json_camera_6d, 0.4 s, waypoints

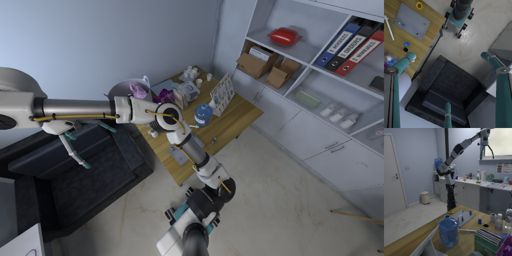R -422 67 543, 0 54 84, -73 57 -37, 175, tips 0 -96 200, 83 48 200, -83 48 200. Base. Head -43 57. Camera 1122, 0 -54 -84
{"arm": {"position": [-0.422, 0.067, 0.543], "rotation": [0.682, 0.619, -0.390, -0.732, 0.573, -0.369], "gripper": 0.175, "thumb": [0.000, -0.096, 0.200], "index": [0.083, 0.048, 0.200], "middle": [-0.083, 0.048, 0.200]}, "base": [0.000, 0.000, 0.000], "head": [-0.750, 1.001]}

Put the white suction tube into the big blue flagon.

{"arm": {"position": [-0.382, 0.047, 0.585], "rotation": [0.682, 0.617, -0.393, -0.732, 0.574, -0.367], "gripper": 0.155, "thumb": [0.000, -0.083, 0.200], "index": [0.072, 0.042, 0.200], "middle": [-0.072, 0.042, 0.200]}, "base": [0.000, 0.000, 0.001], "head": [-0.750, 1.001]}
